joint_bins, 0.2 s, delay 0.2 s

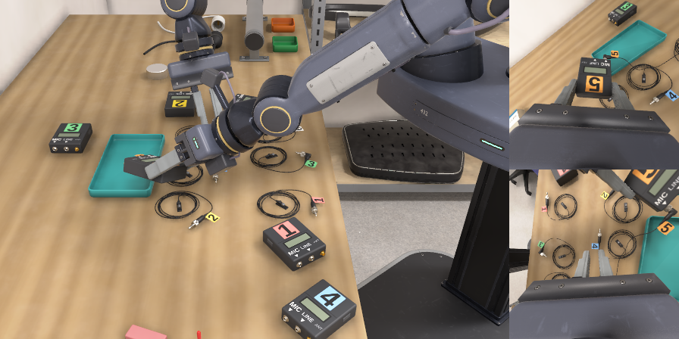R joints 15 43 -19 91 29 51 68, 486 -316 88, 10 47 -88, 89 -43 -13, 16. L joints -25 78 7 66 151 3 -34, 626 -232 94, 50 -62 -60, -86 -31 -41, 64. Torso joints 565. Camera 943 403 586, -50 -64 -58, -79 61 0

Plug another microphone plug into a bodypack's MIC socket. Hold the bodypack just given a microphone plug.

133 126 134 134 134 118 122 37 138 158 170 82 117 105 126 125 128
